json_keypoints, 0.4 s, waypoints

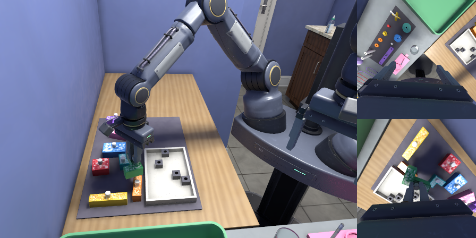R 549 -308 117, 1 0 -100, 14 -99 0, 13. L 430 117 334, 0 0 -100, 0 -100 0, 110. Base. Camera 871 143 627, -62 -55 -56, -70 71 7
{"right": {"points": [548.1, -307.6, 237.2, 546.4, -291.3, 117.2, 551.1, -324.3, 117.3]}, "left": {"points": [430.3, 116.5, 453.7, 430.0, 51.6, 333.7, 430.0, 181.6, 333.8]}, "base": [0.0, 0.0, 0.000]}

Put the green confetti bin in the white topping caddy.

{"right": {"points": [520.6, -276.6, 237.2, 526.4, -268.2, 117.2, 515.6, -285.0, 117.2]}, "left": {"points": [430.2, 116.5, 453.7, 430.1, 51.4, 333.8, 430.1, 181.4, 333.7]}, "base": [-0.2, 0.1, 0.000]}
